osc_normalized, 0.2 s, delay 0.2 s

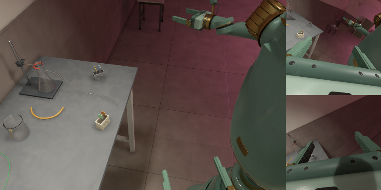R 152 -652 328, 67 -74 -7, -74 -67 -10, 110. L 352 102 354, -5 -99 -12, -97 2 25, 110. Base. Camera 502 326 859, -12 -68 -72, -99 17 0

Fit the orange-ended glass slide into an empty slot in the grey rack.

[0.000, 0.000, 0.000, 0.000, 0.000, 0.000, -1.00, 0.000, 0.000, 0.000, 0.000, 0.000, 0.000, -1.00, 0.164, -0.113, -0.003]
